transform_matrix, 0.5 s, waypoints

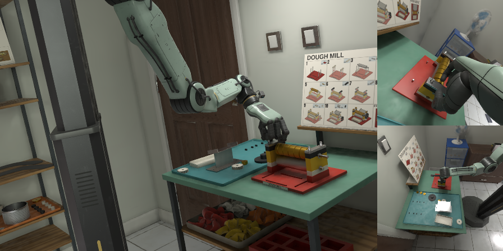R 544 258 883, 4 -3 -100, 38 -92 4, 16, tips 22 32 128, 23 81 130, 8 52 89, -14 48 80. Base. Camera -1 -1158 1300, 16 97 -20, 97 -19 -16
matrix: 0.924 0.380 0.041 0.544 0.381 -0.924 -0.030 0.258 0.026 0.043 -0.999 0.883; gripper: 0.016; thumb: 0.022 0.032 0.128; index: 0.023 0.081 0.130; middle: 0.008 0.052 0.089; ring: -0.014 0.048 0.080
base: 0.000 0.000 0.000

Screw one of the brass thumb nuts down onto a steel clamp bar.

matrix: 0.924 0.380 0.041 0.543 0.381 -0.924 -0.030 0.259 0.026 0.043 -0.999 0.914; thumb: 0.022 0.031 0.128; index: 0.023 0.082 0.130; middle: 0.008 0.053 0.089
